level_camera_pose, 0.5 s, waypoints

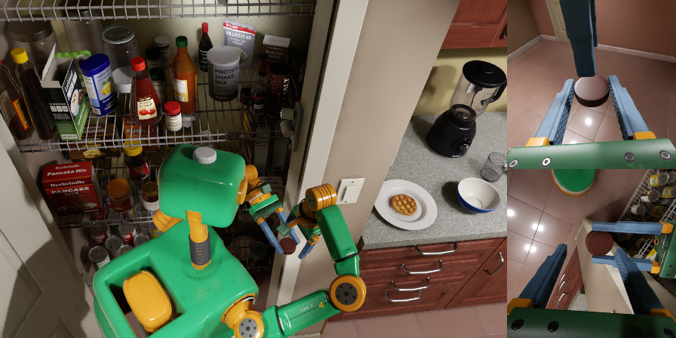R 155 953 609, -12 98 12, -49 -17 86, 67. L 143 997 627, 52 35 -78, -82 -2 -57, 46. Camera 2213, 4 74 67, 100 -5 0
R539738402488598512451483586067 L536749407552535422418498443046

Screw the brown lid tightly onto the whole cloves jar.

R535741406498600501443498582067 L536749407552535422417498444036
